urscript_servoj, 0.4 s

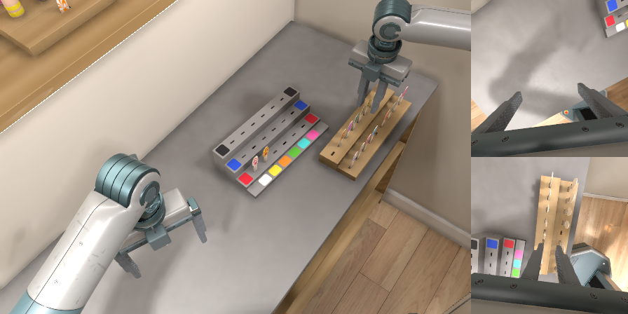R joints 54 42 -63 95 64 -93 -66, 612 -287 137, 0 1 -100, -93 -36 0, 28. L joints 46 56 -52 125 70 -102 59, 471 315 213, 0 0 -100, 0 -100 0, 128. Torso joints 845. Base. Camera 123 288 952, 53 -21 -82, -47 -88 -8
servoj([0.9399, 0.7409, -1.0945, 1.6528, 1.1245, -1.6164, -1.1530]) # right
rq_move(200) # right
servoj([0.7953, 0.9856, -0.9055, 2.1863, 1.2301, -1.7779, 1.0252]) # left
rq_move(0) # left
set_torso([0.845])
set_base([0.000, 0.000, 0.0000])

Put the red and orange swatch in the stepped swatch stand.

servoj([0.9041, 0.8513, -1.0771, 1.6486, 1.1484, -1.5686, -1.2698]) # right
servoj([0.7958, 0.9849, -0.9061, 2.1847, 1.2295, -1.7785, 1.0243]) # left
set_base([0.000, 0.000, 0.0001])
